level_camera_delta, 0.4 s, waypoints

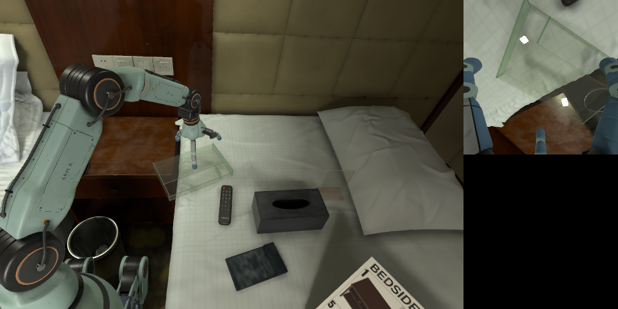R -85 774 793, 11 99 5, -87 12 -49, 142, tips 0 -99 135, 86 49 136, -86 49 136. Base. Camera 1444, 5 71 70, 100 -7 0

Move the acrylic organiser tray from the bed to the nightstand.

R524538515493500513500t500499501i499500500m500500500 B500500500
